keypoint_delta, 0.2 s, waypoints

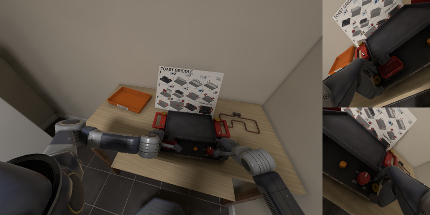R 300 583 249, 0 100 0, 16 0 99, 40, tips 14 20 124, 21 74 125, 4 74 125, -12 75 122, -28 77 109. L -10 583 296, 0 100 0, -16 0 -99, 40, tips 15 -19 124, 21 -74 126, 4 -74 125, -12 -75 122, -27 -77 110. Base. Camera 628, 0 71 70, 100 0 0

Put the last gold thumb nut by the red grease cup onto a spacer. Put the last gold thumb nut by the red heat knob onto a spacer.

R500501500500500500500500500i500500500m500500500r500500500l500500500 L500501501500499493501500501t499500500i500500500m500501500r499500500l500501500 B500500500
